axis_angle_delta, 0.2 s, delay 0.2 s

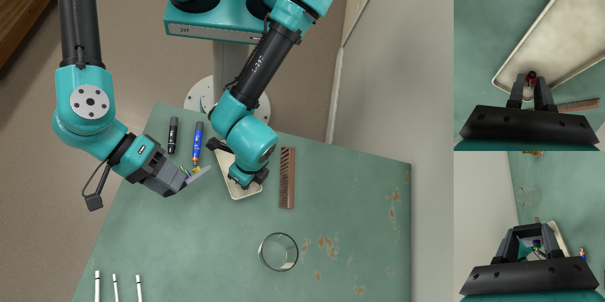R 811 -45 1050, 32 79 -52, 1 -55 -83, 43. L 721 110 869, 9 2 -100, -83 56 -6, 21. Camera 964 65 1588, -40 -2 -92, -12 99 3

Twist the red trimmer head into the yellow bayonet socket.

right position: 0.0 0.0 0.0; gripper: 3.3
left position: 0.0 0.0 0.1; gripper: 0.1
